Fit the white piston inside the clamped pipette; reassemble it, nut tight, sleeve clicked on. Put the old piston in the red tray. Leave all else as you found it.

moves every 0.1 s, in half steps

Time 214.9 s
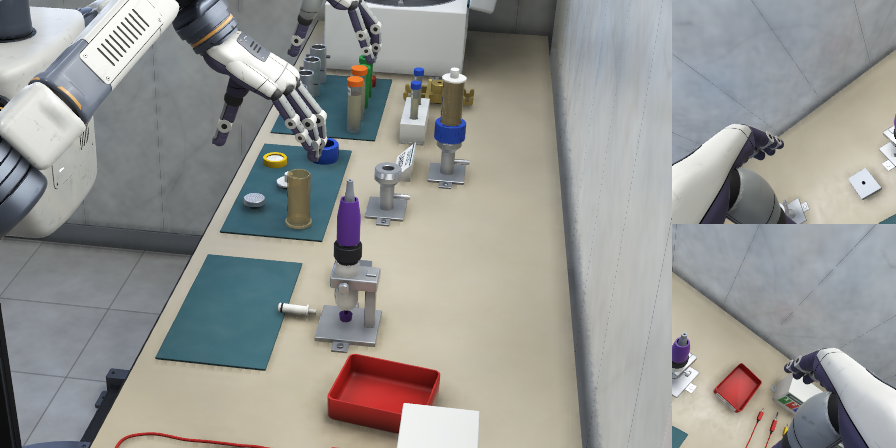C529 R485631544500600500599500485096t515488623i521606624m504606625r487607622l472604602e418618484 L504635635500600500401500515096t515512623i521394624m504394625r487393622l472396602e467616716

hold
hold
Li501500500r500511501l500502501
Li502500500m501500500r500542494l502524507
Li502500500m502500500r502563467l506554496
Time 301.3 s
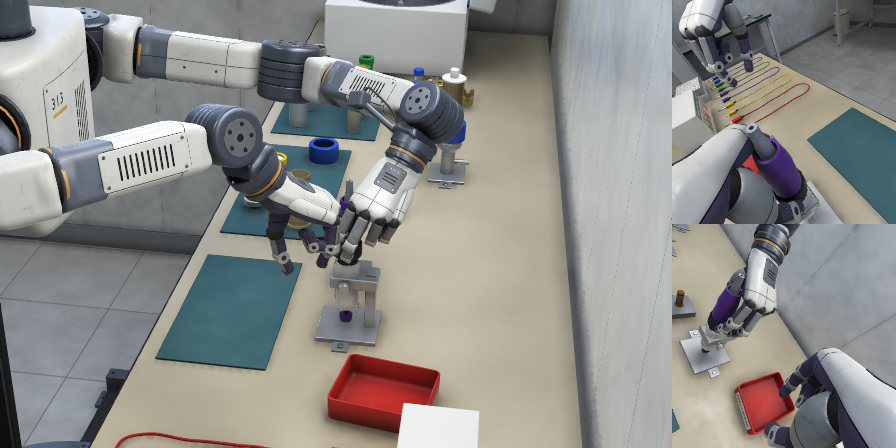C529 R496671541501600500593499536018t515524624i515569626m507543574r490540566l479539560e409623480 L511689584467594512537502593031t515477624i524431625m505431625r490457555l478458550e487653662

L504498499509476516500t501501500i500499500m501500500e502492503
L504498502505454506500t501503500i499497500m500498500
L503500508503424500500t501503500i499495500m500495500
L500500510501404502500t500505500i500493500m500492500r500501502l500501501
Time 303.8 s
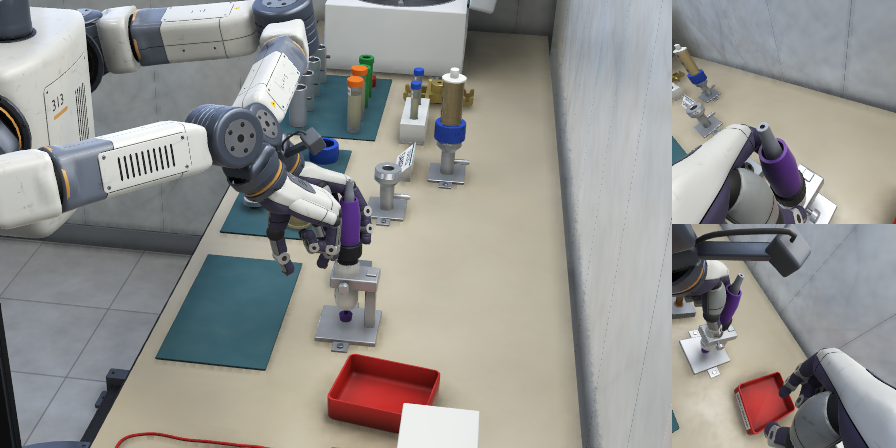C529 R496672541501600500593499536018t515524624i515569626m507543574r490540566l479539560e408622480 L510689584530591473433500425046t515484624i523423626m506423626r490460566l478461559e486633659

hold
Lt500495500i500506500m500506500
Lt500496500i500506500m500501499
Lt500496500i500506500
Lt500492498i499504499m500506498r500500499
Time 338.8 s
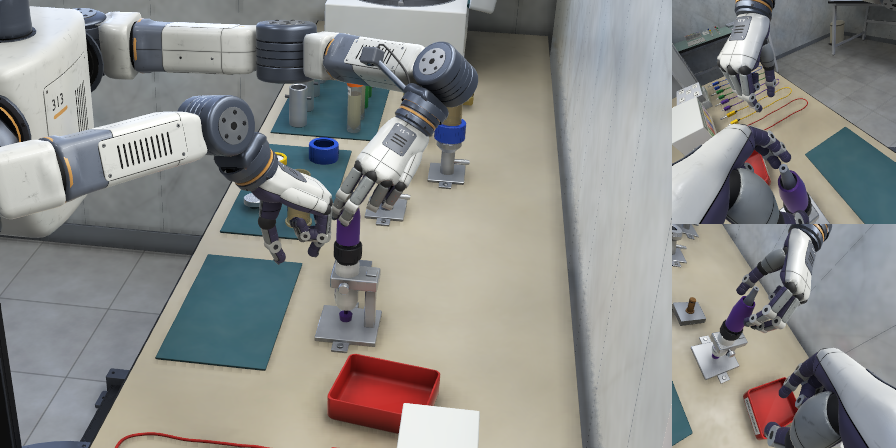C529 R492670549501600500592499538018t515524624i515569626m507543574r490540566l479539560e409620481 L511670584462591516538500592056t516489624i524418625m506418625r490460566l479461559e486642655

R470486603500490500500 L497390530500484500500e501446544
R478488617500490500500 L500410563500466500500
R493492628498488501500 L502444599500448500500
R507494630498488501500e587450570 L500474617498440501500
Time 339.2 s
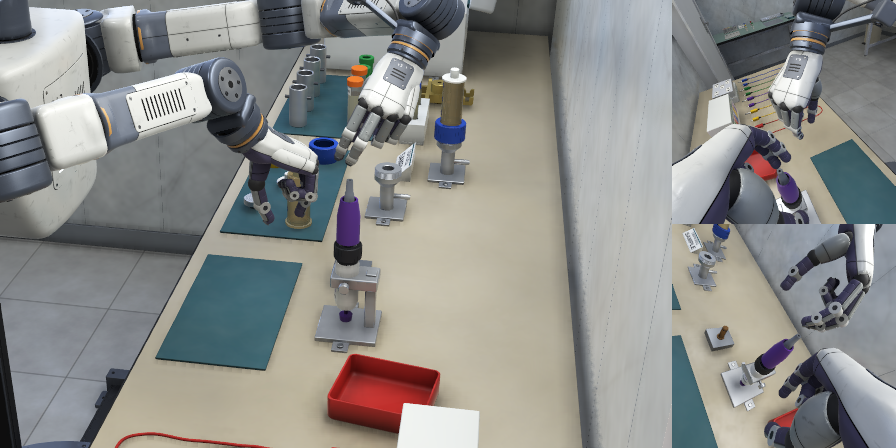C529 R489668572501600500589499545018t515524624i515569626m507543574r490540566l479539560e420612489 L511654597460592506513499599056t516489624i524418625m506418625r490460566l479461559e487634672

R519500628501488502500e591454582 L498492624498434501500
R526504625501488502500e590464590 L494498622498432501500
R533516618501488502500e587480592 L493500620498432501500
R541530612500490500500 L493500620500432500500
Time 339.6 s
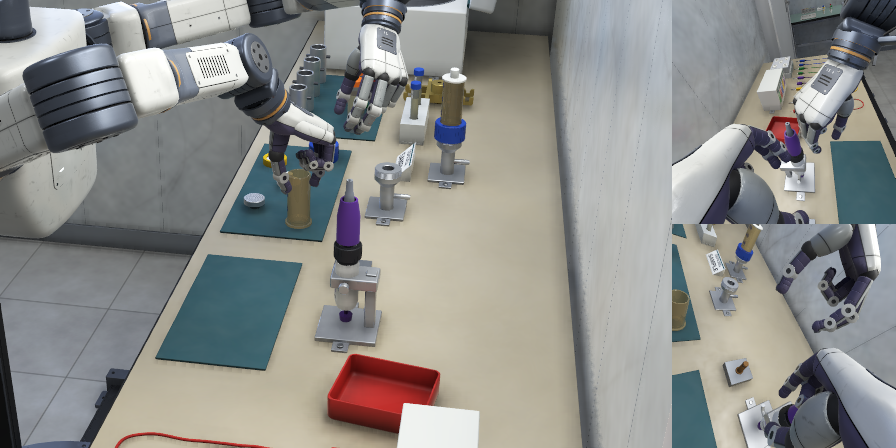C529 R494670597500600500585500553018t515524624i515569626m507543574r490540566l479539560e439604507 L510654621462592486466501594056t516489624i524418625m506418625r490460566l479461559e477636709

R549550598500490500500 L494500609501440502500e418498621
R555568586502492499500 L495500596501448502500e422500599
R560586567502492499500 L497500570500460500500e439498568
R561596552502494499500 L498500547500472500500
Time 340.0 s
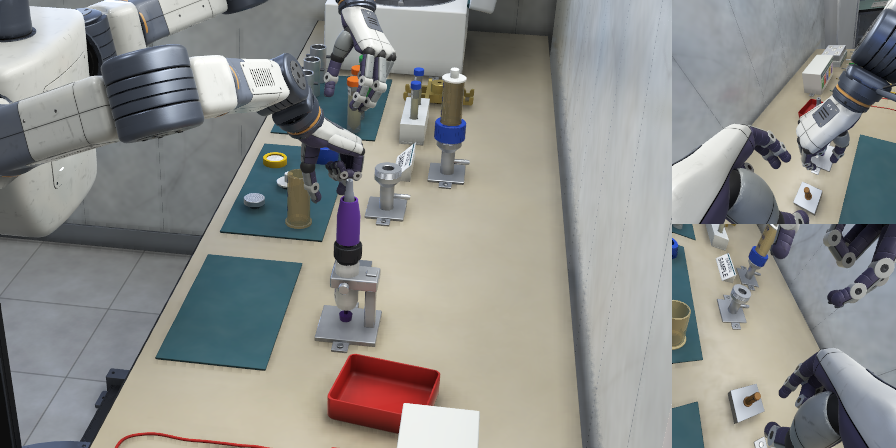C529 R505684614500600500582501558018t515524624i515569626m507543574r490541566l479539560e454610524 L509654638469591474437501578056t516489624i524418625m506418625r490460566l479461559e462636730

R556592538500496500500 L500500523
R547584530 L502500509501496502500
R533566518500498497500
R515548506 L500500500500500500500
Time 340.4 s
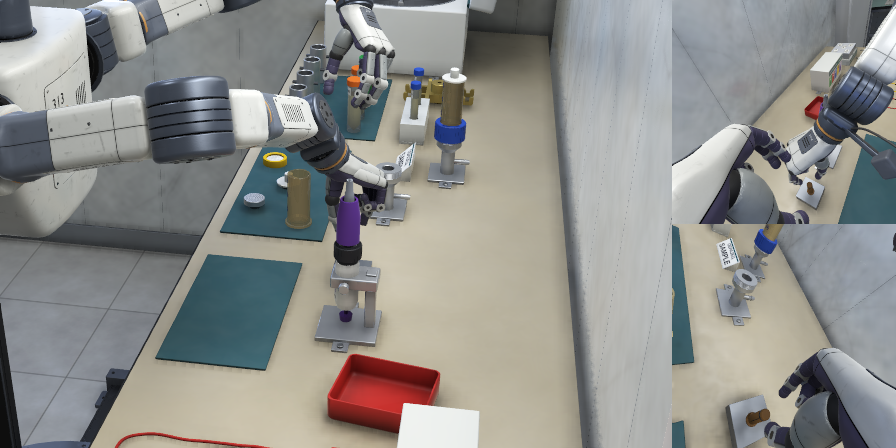C529 R513700620500600500581500559018t515524624i515569626m507543574r490541566l479539560e463621533 L509654640469591473434500575056t516489624i524418625m506418625r490460566l479461559e459636732

R504526499
R500510497500500500500
hold
hold
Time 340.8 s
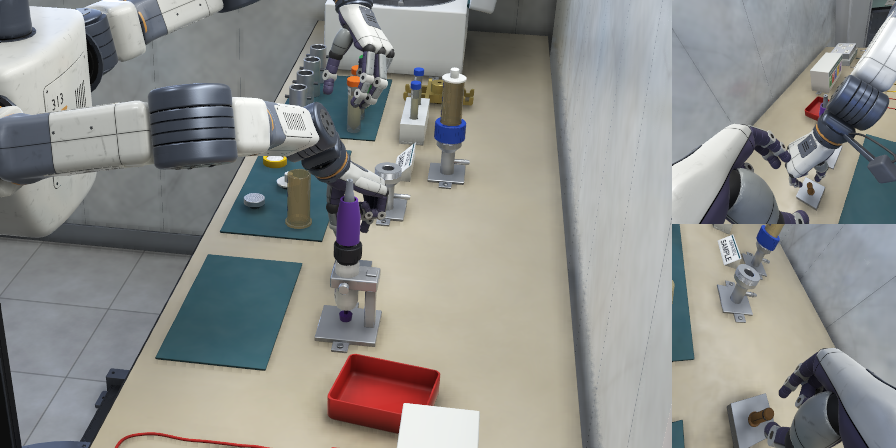C529 R514702619500600500580500559018t515524624i515569626m507543574r490540566l479539560e464623534 L509654640470591473434500575056t516489624i524418625m506418625r490460566l479461559e459636732

R500514500
R499530498
R499540498
R500534500
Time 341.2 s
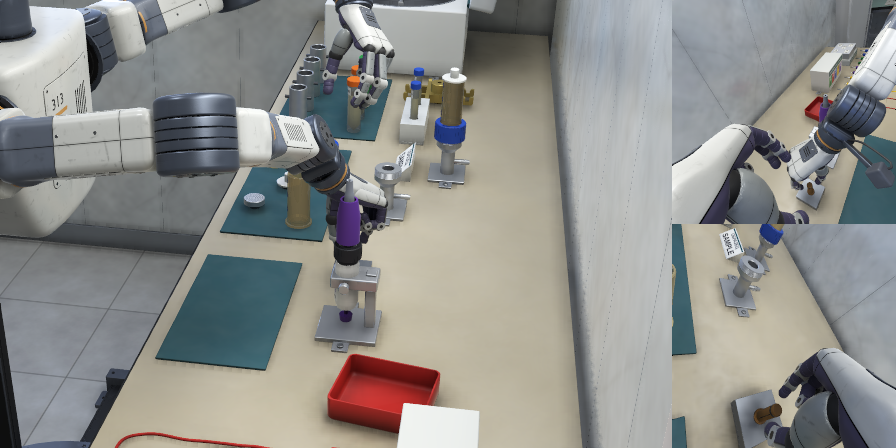C529 R514708619500600500580500559018t515524624i515569626m507543574r490541566l479539560e465626534 L509654640470591473434500575056t516489624i524418625m506418625r490460566l479461559e459636732

R500520500
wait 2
R500500500
hold
Rt500504500i500494500
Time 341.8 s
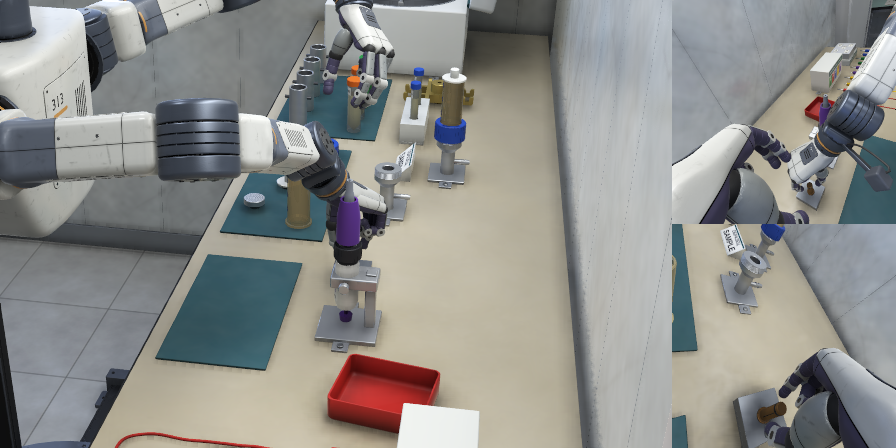C529 R514709619500600500580500559017t515524624i515569626m507543574r490540566l479539560e465628534 L509654640470591473434500575056t516489624i524418625m506418625r490460566l479461559e459636732

hold
Rt500504500i500494499
Rt500504500i500494499
Ri500495500
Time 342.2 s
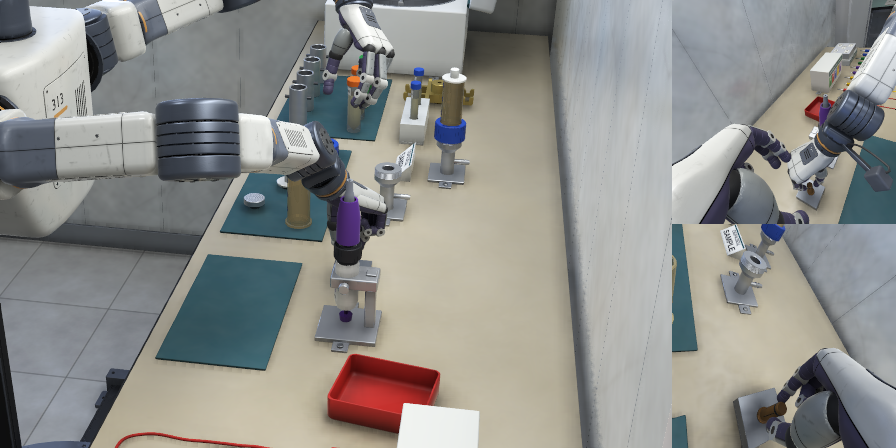C529 R514709619500600500580500559008t515529624i515561625m507544574r490541566l479539560e465628534 L509654640470591473434500575056t516489624i524418625m506418625r490460566l479461559e459636732

Rt499503500
Rt500504500i501496500
Rt500504500i501495500
Rt501500500i500499500
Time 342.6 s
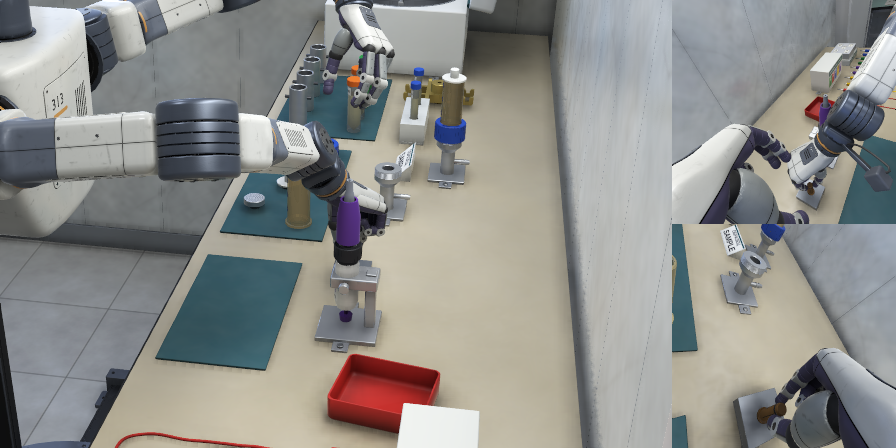C529 R514709619500600500580500559004t515532625i516558626m507544574r490541566l479539560e465628534 L509654640470591473434500575056t516489624i524418625m506418625r490460566l479461559e459636732

Rt500504499i500495498r500500499l500500499
Rt500509497i501491496m500500497r500500497l500500497
Rt501512497i502489496l501500497
R500492500m500500497r500500497
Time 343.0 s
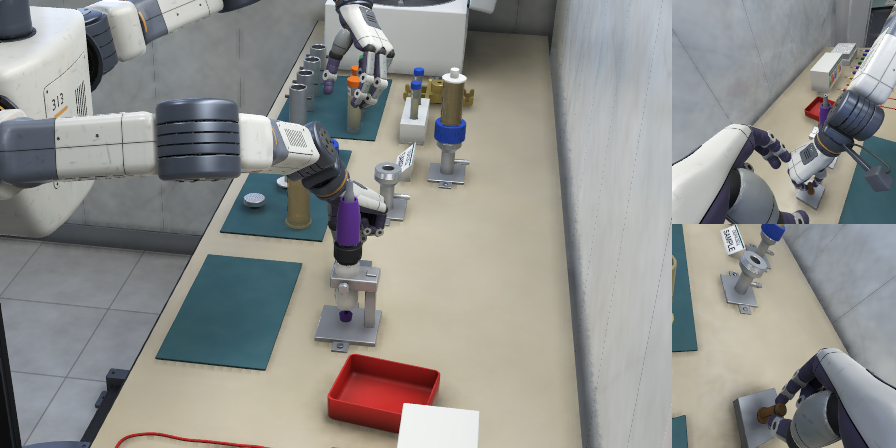C529 R514709619500600500580500559003t515533624i516557625m507544571r490540563l479539557e465628534 L509654640470591473434500575056t516489624i524418625m506418625r490460566l479461559e459636732

R500476500t501511497m500500497r500500497l501501498e494480499
R504458495500502500500m500500497l501500498e492470499
R510450487502506499500i502489496m500500497r500500497l500500498e487468490
R524440475504512499500m500500497l500500498
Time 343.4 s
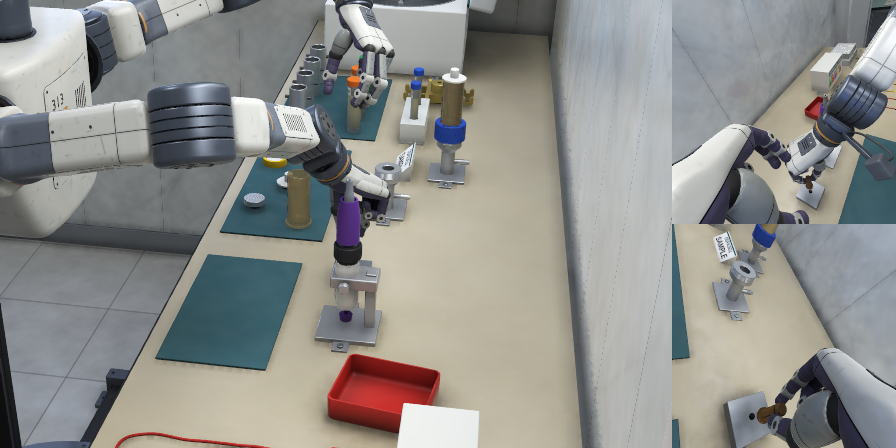C529 R515701618500600501582499557003t515533624i516557625m507544568r490540560l479540554e463623533 L509654640470591473434500575056t516489624i524418625m506418625r490460566l479461559e459636732

R537428460506520501500m500500497r500501497l500500498
R548418447506526501500
R553412438507530500500m500500497r500501498l500501498
R552414429509534498500
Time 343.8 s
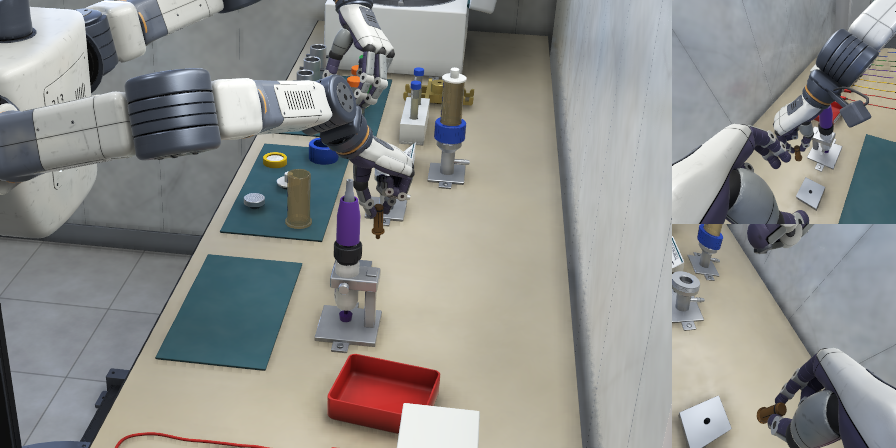C529 R525685607501600505591497541003t515533624i517557625m507544564r490541557l479540552e459617527 L509654640470591473434500575056t516489624i524418625m506418625r490460566l479461559e459636732

R548422414510542497500
R542440399512552499500m500501499r500501499l500501499e464468459
R533460388513558498500
R527478382515562496500
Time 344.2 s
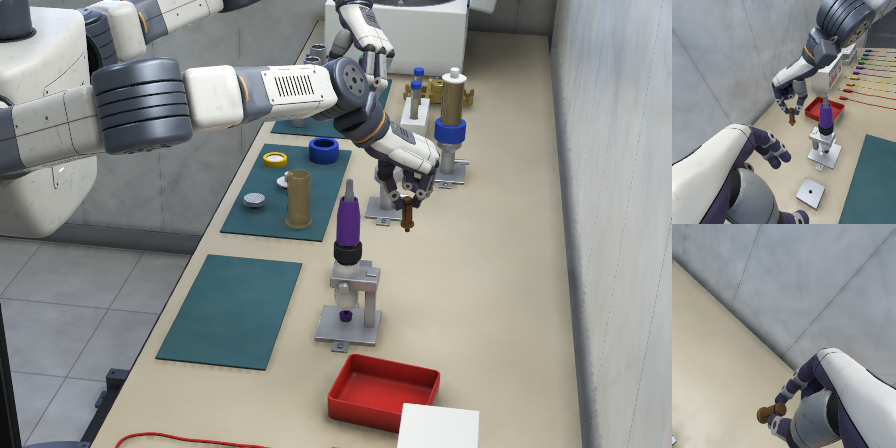C529 R533673587506599513600493505003t515533624i517557625m507545563r490542556l478542551e452611519 L509654640470591473434500575056t516489624i524418625m506418625r490460566l479461559e459636732

R518494381515564496500
R516502381516566498500
R511508382516566498500
R503522388514564499500e475506466
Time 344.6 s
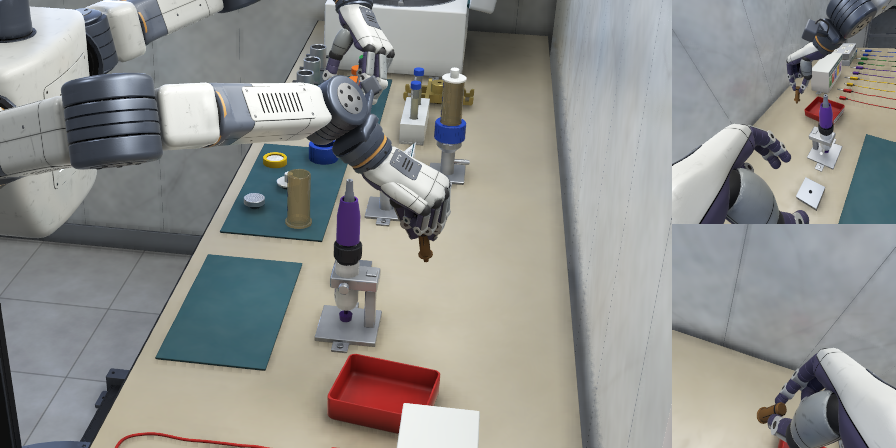C529 R536674563515597520592494460003t515533624i517557625m507545563r490542556l478542551e446612509 L509654640470591473434500575056t516489624i524418625m506418625r490460566l479461559e459636732

R493540390513562498500e478512467
R478562401513558498500e481522464
R464582419512550499500t502511497r499501499e482532463
R456588438509540498500e488548464
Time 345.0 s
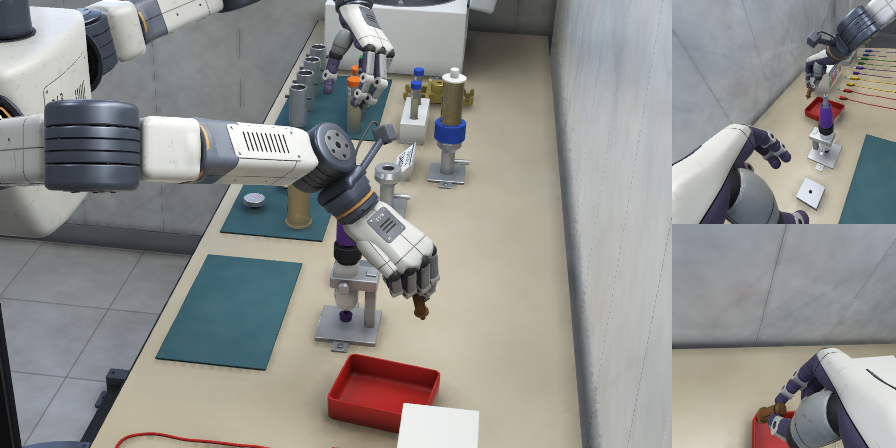C529 R531687544524595521570498429003t515533624i517557625m507545563r490543556l478542551e442616502 L509654640470591473434500575056t516489624i524418625m506418625r490460566l479461559e459636732

R458584451507532500500e487556462
R469568466504522499500e492548473
R483554480503514500500
R492532493 L500500500
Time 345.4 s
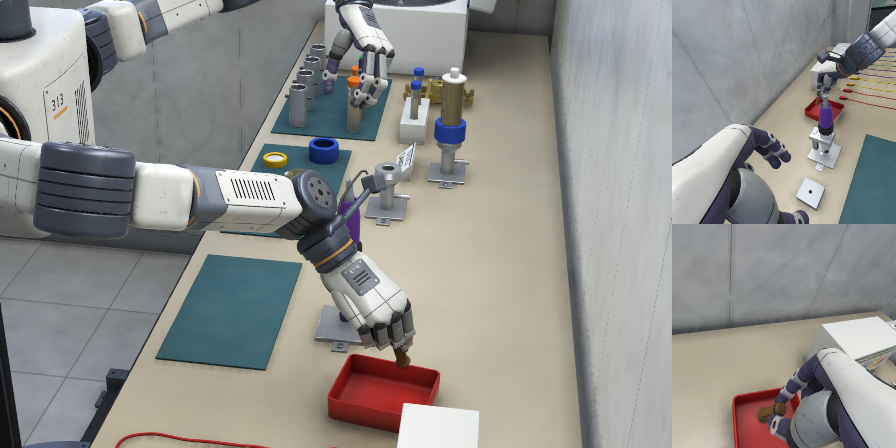C529 R526700538527594520559500420003t515533624i517557625m507545563r490543556l478542551e440625496 L509654640470591473434500575056t516489624i524418625m506418625r490460566l479461559e459636732

R497514500
hold
hold
hold
R502516503t502509497i501491497
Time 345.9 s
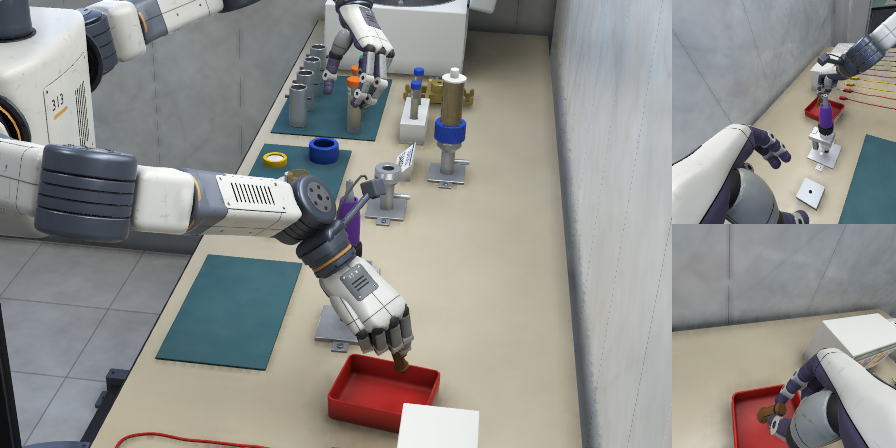C529 R526701538527594520559500420003t515533624i517557625m507545563r490543556l478542551e440626496 L509654640470591473434500575056t516489624i524418625m506418625r490460566l479461559e459636732

R502532506t502508498i501492498
R501544504t501507498i500493498
R498540501i501493498r500500501
R495534496t501506498i501494498m500500501l500500501
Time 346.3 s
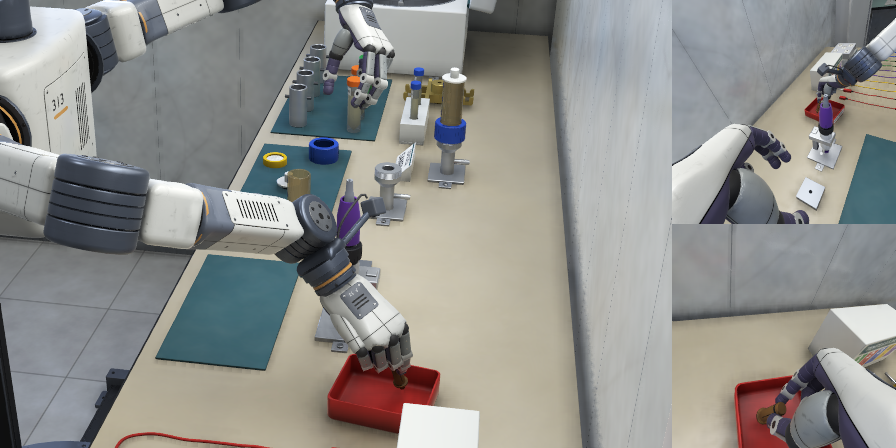C529 R526709539527594520559500420004t516533624i516558626m507545563r490543556l478542551e443630497 L509654640470591473434500575056t516489624i524418625m506418625r490460566l479461559e459636732

R488524491
R483518488m500500502r500500501l501499501
R480514487t500505499l501499501
R482518489r500499501
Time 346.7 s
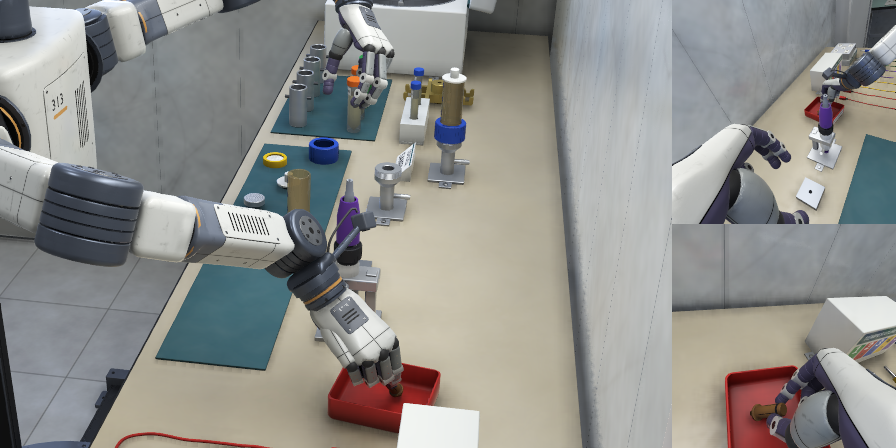C529 R523713537527594520559500420004t516532624i516558626m507545565r490543557l478541552e441632495 L509654640470591473434500575056t516489624i524418625m506418625r490460566l479461559e459636732

R484518489
R486520488m500499501
R486522488
R488522491i501495498r500500501l500500501e492526489
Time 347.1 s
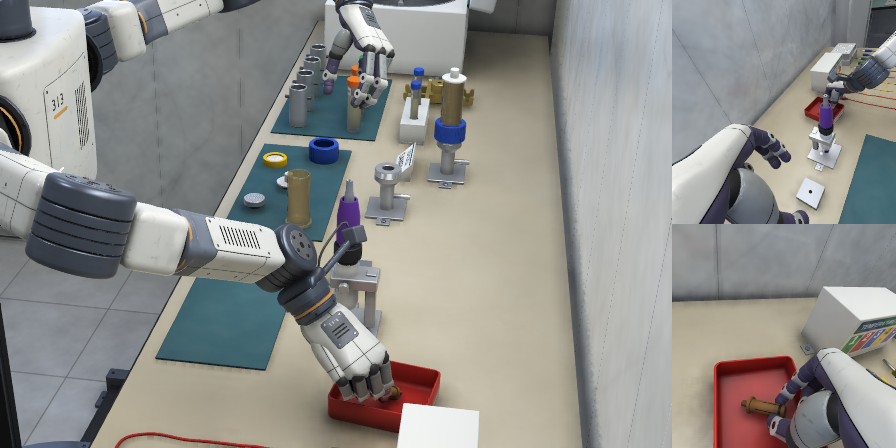C529 R520717534527594520559500420004t516532624i516557625m507544565r490542558l478541553e439634493 L509654640470591473434500575056t516489624i524418625m506418625r490460566l479461559e459636732

R490520493e492530489
R494514495
hold
hold
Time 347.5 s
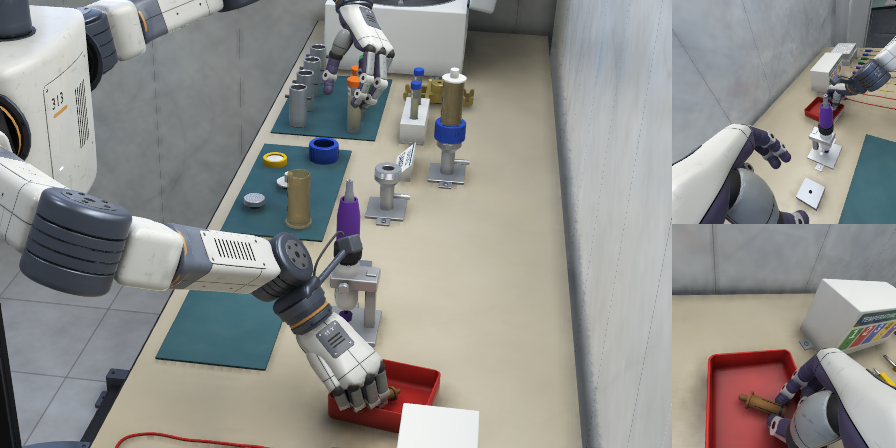C529 R519719534527594520559500420004t516532624i516557625m507544566r490542559l478541553e438638491 L509654640470591473434500575056t516489624i524418625m506418625r490460566l479461559e459636732

Rt500504499i500496499
Rt500501500i500499500
Rt500499500i500501500
Rt500497500i500503500
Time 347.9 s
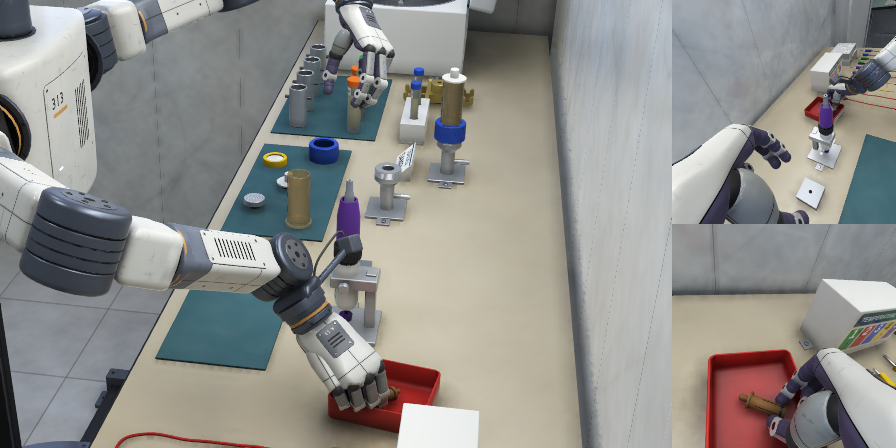C529 R519719533527594520559500420006t516531625i516559625m507544566r490542559l478541553e438638491 L509654640470591473434500575056t516489624i524418625m506418625r490460566l479461559e459636732

Rt500495500i500505500
Rt500489500i499513500m500500502r500499503l500500502
Rt500492500m499501504r500498503
Rt499495500m499500504r500498504
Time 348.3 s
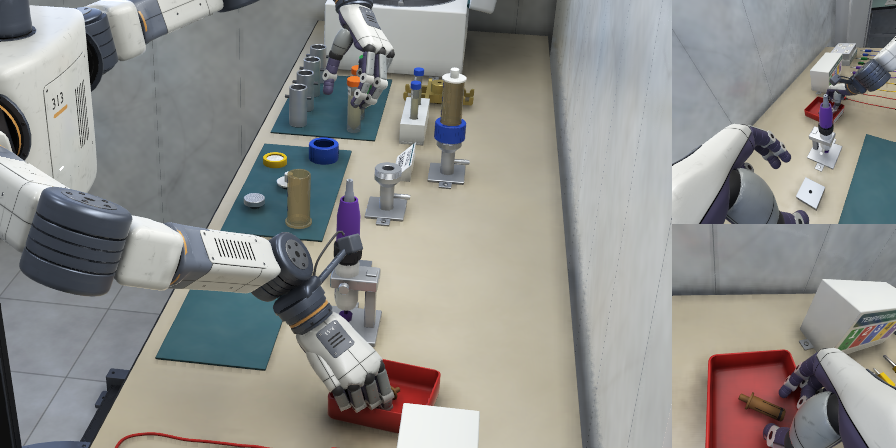C529 R519719534527594520559500420020t516522625i516570625m507544568r490541561l478541555e438638491 L509654640470591473434500575056t516489624i524418625m506418625r490460566l479461559e459636732

Rm500500506r500499503l500500502
Rm500500502
Rm500500502r500500502
Rm500500502l500500501
R500496500m500500502r500501502l501498503
R500482500
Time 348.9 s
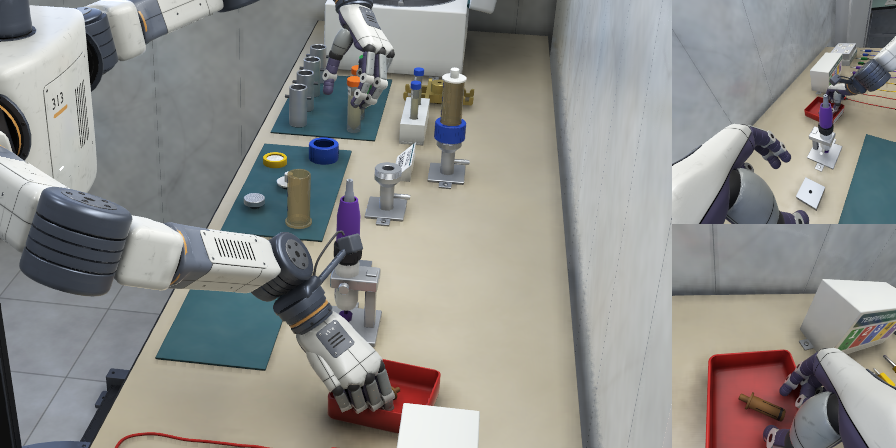C529 R519719534527594520559500420023t515521625i515572625m506544573r490540565l478541557e438638491 L509654640470591473434500575056t516489624i524418625m506418625r490460566l479461559e459636732

R500462500t500501500m500500501l501500501
R500436500l501500500
R500414500
R500392500
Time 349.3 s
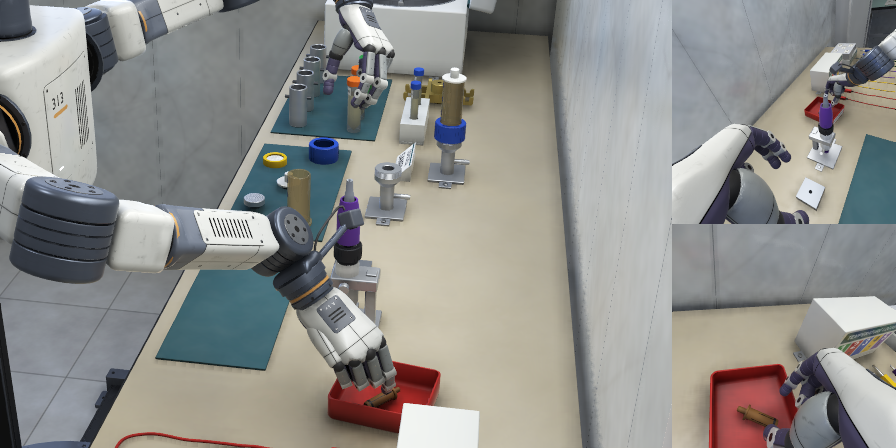C529 R519707533527594520559500419022t515521625i515572625m506544574r490540566l479539559e435633490 L509654640470591473434500575056t516489624i524418625m506418625r490460566l479461559e459636732

R501384502e475446496
R500392500500500500500e477448500
R498406501
R500428500
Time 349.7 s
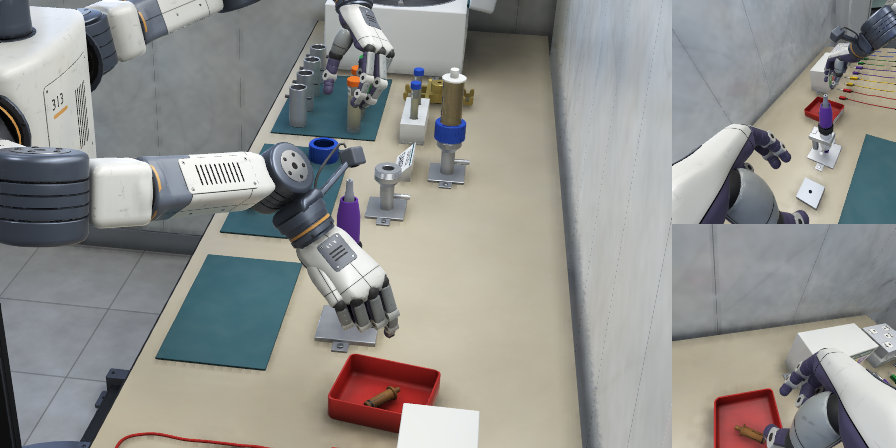C529 R519688534528594520559500419022t515521625i515572625m506544574r490540566l479539559e430623489 L509654640470591473434500575056t516489624i524418625m506418625r490460566l479461559e459636732

R500452500
R502476499
hold
hold
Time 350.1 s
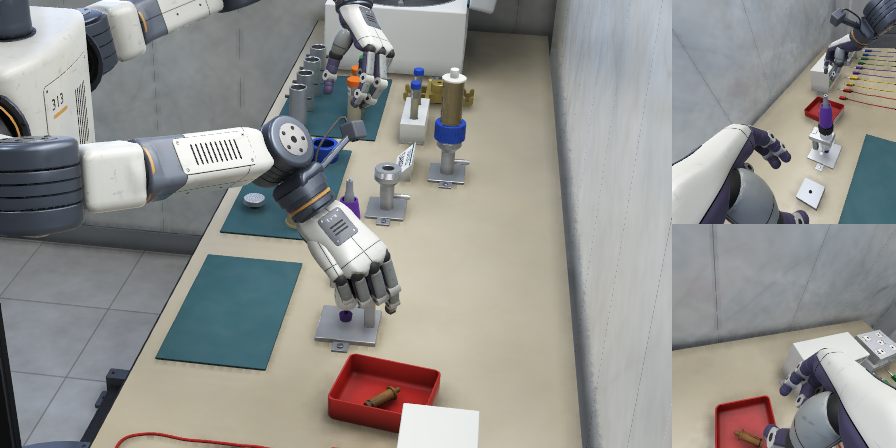C529 R519679534527594520559500420022t515521625i515572625m506544574r490540566l479539559e429621489 L509654640470591473434500575056t516489624i524418625m506418625r490460566l479461559e459636732

hold
hold
hold
hold
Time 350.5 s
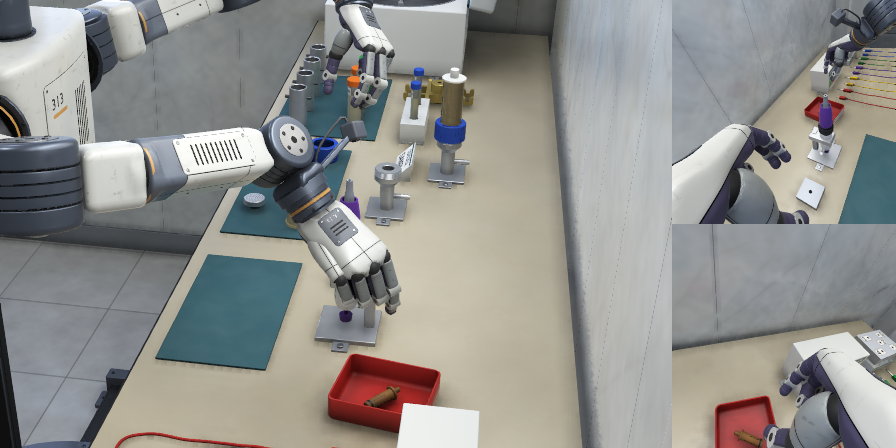C529 R519679534527594520559500420022t515521625i515572625m506544574r490540566l479539559e429621489 L509654640470591473434500575056t516489624i524418625m506418625r490460566l479461559e459636732

hold
hold
hold
hold
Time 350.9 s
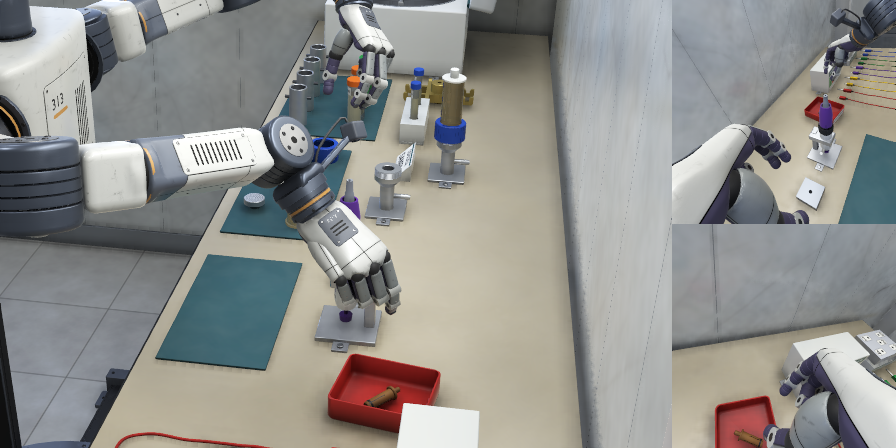C529 R519679534527594520559500420022t515521625i515572625m506544574r490540566l479539559e429621489 L509654640470591473434500575056t516489624i524418625m506418625r490460566l479461559e459636732

done
